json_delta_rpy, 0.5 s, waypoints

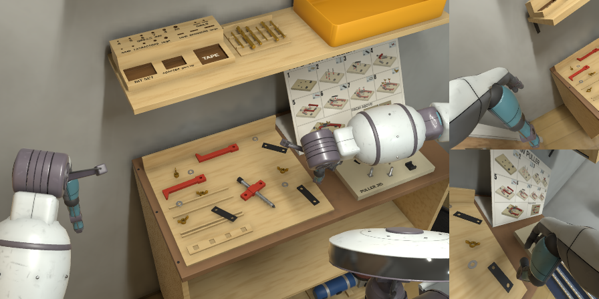R 648 -192 80, 2 -3 -100, 50 -87 4, 13, tips 24 35 134, 26 82 136, 9 54 92. L 644 495 318, 0 0 -100, -100 0 0, 119, tips 22 14 152, 30 -130 154, 6 -130 154. Base. Camera -136 444 1195, 64 -26 -72, -40 -92 -2

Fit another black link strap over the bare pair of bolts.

{"right": {"position": {"x": -14.1, "y": 41.0, "z": -10.7}, "rotation": {"roll": -1.0, "pitch": 0.3, "yaw": -19.0}, "thumb": {"thumb_x": 0.1, "thumb_y": 0.1, "thumb_z": 0.1}, "index": {"index_x": -0.2, "index_y": -0.1, "index_z": 0.0}, "middle": {"middle_x": 0.0, "middle_y": -0.1, "middle_z": -0.6}}, "left": {"position": {"x": 0.0, "y": 0.1, "z": -0.6}, "rotation": {"roll": -0.1, "pitch": 0.0, "yaw": 0.0}}, "base": {"forward": -0.1, "left": 0.1, "turn_left": 0.0}}
